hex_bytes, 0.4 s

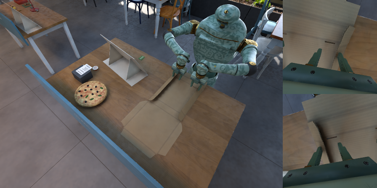R 298 887 838, -3 100 2, 77 3 -63, 52. L 429 884 726, 1 100 -5, 77 -4 -64, 53. Base. Camera 924, 0 80 60, 100 0 0

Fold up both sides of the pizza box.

7FD8108178008008008B88017F98188008008008AF800800800
